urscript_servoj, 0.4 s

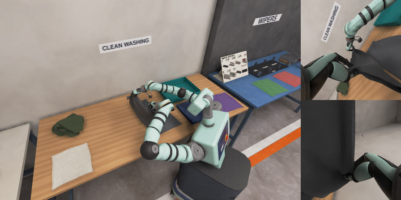R joints 102 33 -47 62 73 -61 4, 773 -10 216, 58 -4 -82, 51 80 32, 0, tips 11 31 105, 19 39 104, 4 41 106. L joints 146 80 -84 128 109 -86 79, 482 124 299, 33 12 -94, -85 46 -24, 0, tips 15 -38 102, 18 -51 106, 1 -45 104. Torso joints 118. Base. Camera 33 744 1064, 45 -61 -65, -81 -58 -2
servoj([1.7885, 0.5788, -0.8213, 1.0888, 1.2741, -1.0592, 0.0746]) # right
rq_move(255) # right
set_thumb([0.011, 0.031, 0.105]) # right
set_index([0.019, 0.039, 0.104]) # right
set_middle([0.004, 0.041, 0.106]) # right
servoj([2.5483, 1.4021, -1.4703, 2.2411, 1.9084, -1.5076, 1.3836]) # left
rq_move(255) # left
set_thumb([0.015, -0.038, 0.102]) # left
set_index([0.018, -0.051, 0.106]) # left
set_middle([0.001, -0.045, 0.104]) # left
set_torso([0.118])
set_base([0.000, 0.000, 0.0000])

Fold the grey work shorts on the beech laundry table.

servoj([1.8112, 0.5288, -0.8269, 1.0317, 1.2104, -1.0133, 0.0964]) # right
set_thumb([0.014, 0.052, 0.098]) # right
set_index([0.016, 0.027, 0.099]) # right
set_middle([0.005, 0.032, 0.102]) # right
servoj([2.5221, 1.4571, -1.4602, 2.2320, 1.9014, -1.4900, 1.3119]) # left
set_thumb([0.019, -0.069, 0.081]) # left
set_index([0.016, -0.022, 0.090]) # left
set_middle([0.004, -0.034, 0.098]) # left
set_base([0.000, 0.000, 0.0001])
